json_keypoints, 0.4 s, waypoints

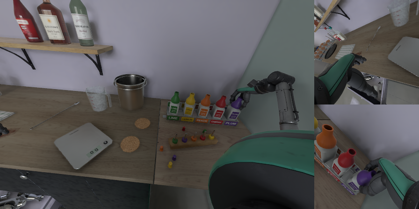R 278 -761 142, 0 0 -100, 89 -46 0, 48, tips 15 14 125, 24 77 126, 6 76 126, -10 40 66, -21 39 59. L 572 207 153, 0 0 -100, -100 0 0, 96, tips 15 12 123, 21 -106 124, 4 -106 125, -13 -107 122, -28 -104 102. Base. Head -36 29. Camera 121 -53 474, 66 -51 -56, -58 -81 6
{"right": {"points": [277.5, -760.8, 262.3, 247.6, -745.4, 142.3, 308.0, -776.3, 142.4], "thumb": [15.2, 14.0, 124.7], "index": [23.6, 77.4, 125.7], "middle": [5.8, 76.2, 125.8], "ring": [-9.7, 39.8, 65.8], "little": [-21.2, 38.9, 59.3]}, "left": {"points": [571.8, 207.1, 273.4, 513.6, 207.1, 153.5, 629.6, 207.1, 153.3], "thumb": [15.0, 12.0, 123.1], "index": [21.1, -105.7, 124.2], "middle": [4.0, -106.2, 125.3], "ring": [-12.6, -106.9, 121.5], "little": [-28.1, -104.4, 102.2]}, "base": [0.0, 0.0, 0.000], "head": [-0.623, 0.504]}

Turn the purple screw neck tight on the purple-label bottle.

{"right": {"points": [278.7, -760.8, 261.1, 264.1, -739.4, 141.2, 292.9, -780.9, 141.0], "thumb": [16.6, 36.3, 120.5], "index": [22.7, 67.5, 123.5], "middle": [5.8, 66.4, 122.6], "ring": [-9.7, 39.8, 62.8], "little": [-20.7, 38.9, 56.8]}, "left": {"points": [571.8, 207.1, 273.4, 513.6, 207.1, 153.6, 629.6, 207.2, 153.3]}, "base": [0.0, -0.1, 0.000]}
